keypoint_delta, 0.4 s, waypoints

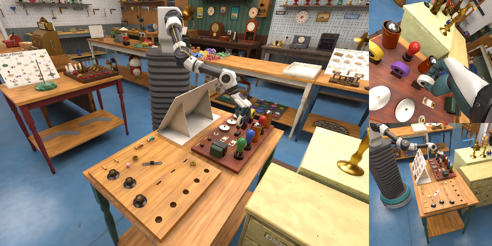R 309 489 877, -2 100 -3, 79 0 -61, 13, tips 16 32 124, 24 60 125, 6 59 125, -10 43 56, -22 42 51. Base. Camera 597, 1 51 86, 100 -1 0

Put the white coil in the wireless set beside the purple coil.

R500506498510500492490500508t501515495i499494498m499491496r500499500l500500500 B500500500
